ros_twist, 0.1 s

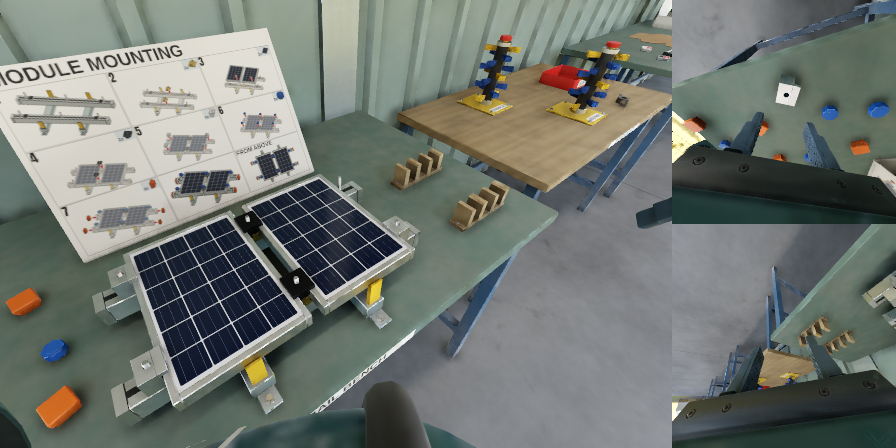R 438 -351 262, 51 0 -86, -2 100 -1, 60. L 87 675 106, 7 -30 -95, 96 28 -1, 56. Base. Head 8 43. Camera 111 13 507, 72 11 -68, 15 -99 0

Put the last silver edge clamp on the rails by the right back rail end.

right_twist: {linear: {x: 0.000, y: 0.000, z: 0.000}, angular: {x: 0.00, y: 0.00, z: 0.00}}
right_gripper: {position: 0.060}
left_twist: {linear: {x: -0.007, y: 0.020, z: -0.015}, angular: {x: 0.00, y: 0.00, z: 0.00}}
left_gripper: {position: 0.056}
cmd_vel: {linear: {x: 0.000, y: 0.000}, angular: {z: 0.00}}
head: {pan: 0.00, tilt: 0.00}
